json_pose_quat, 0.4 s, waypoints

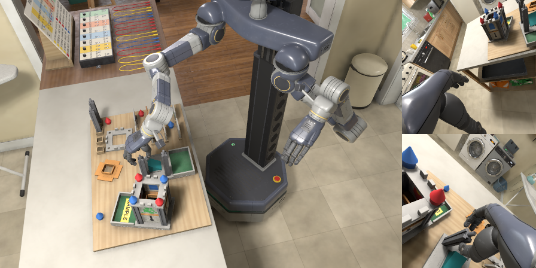R 648 -2 163, -3 0 -100, 89 -46 -2, 34, tips 15 22 124, 24 71 126, 6 71 126, -10 40 65, -22 40 58. L 275 411 279, 0 0 -100, -100 0 0, 96, tips 15 12 123, 21 -106 124, 4 -106 125, -13 -107 122, -28 -104 102. Base. Camera 970 745 1219, -41 -49 -77, -74 67 -3
{"right": {"position": [0.648, -0.002, 0.163], "rotation": [0.007, -0.853, -0.521, 0.011], "gripper": 0.034, "thumb": [0.015, 0.022, 0.124], "index": [0.024, 0.071, 0.126], "middle": [0.006, 0.071, 0.126], "ring": [-0.010, 0.040, 0.065], "little": [-0.022, 0.040, 0.058]}, "left": {"position": [0.275, 0.411, 0.279], "rotation": [0.001, 0.707, -0.707, 0.000], "gripper": 0.096, "thumb": [0.015, 0.012, 0.123], "index": [0.021, -0.106, 0.124], "middle": [0.004, -0.106, 0.125], "ring": [-0.013, -0.107, 0.122], "little": [-0.028, -0.104, 0.102]}, "base": [0.000, 0.000, 0.000]}

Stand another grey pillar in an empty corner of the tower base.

{"right": {"position": [0.648, -0.002, 0.177], "middle": [0.006, 0.072, 0.125], "ring": [-0.010, 0.040, 0.066], "little": [-0.021, 0.039, 0.060]}}
